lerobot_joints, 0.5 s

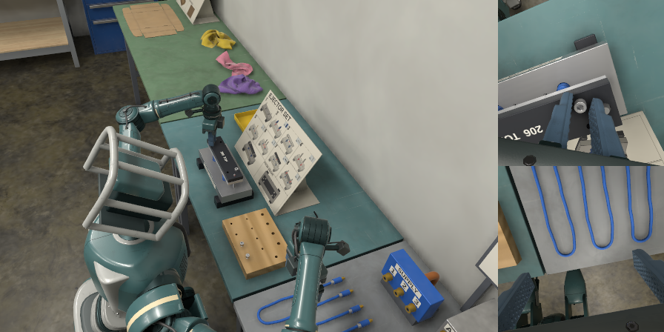R joints 123 55 -89 106 -63 111 -124, 384 -251 247, 0 0 -100, 0 -100 0, 110. L joints 123 79 -107 95 98 -106 162, 400 468 147, 0 0 -100, 56 83 0, 20. Torso joints 279. Base. Camera 15 -673 1140, 32 66 -68, 92 -39 5
{"right_j1.pos": 122.8, "right_j2.pos": 55.0, "right_j3.pos": -89.0, "right_j4.pos": 105.6, "right_j5.pos": -63.1, "right_j6.pos": 110.7, "right_j7.pos": -124.3, "right_grip.pos": 100, "left_j1.pos": 123.4, "left_j2.pos": 79.1, "left_j3.pos": -106.6, "left_j4.pos": 95.3, "left_j5.pos": 97.7, "left_j6.pos": -105.7, "left_j7.pos": 162.5, "left_grip.pos": 18, "t1.pos": 278.6, "forward.pos": 0.0, "left.pos": 0.0, "turn_left.pos": 0.0}

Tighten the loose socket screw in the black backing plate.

{"right_j1.pos": 122.8, "right_j2.pos": 55.0, "right_j3.pos": -89.0, "right_j4.pos": 105.6, "right_j5.pos": -63.1, "right_j6.pos": 110.7, "right_j7.pos": -124.3, "right_grip.pos": 100, "left_j1.pos": 123.4, "left_j2.pos": 79.1, "left_j3.pos": -106.6, "left_j4.pos": 95.3, "left_j5.pos": 97.7, "left_j6.pos": -105.7, "left_j7.pos": 162.5, "left_grip.pos": 0, "t1.pos": 278.6, "forward.pos": 0.1, "left.pos": -0.1, "turn_left.pos": 0.0}
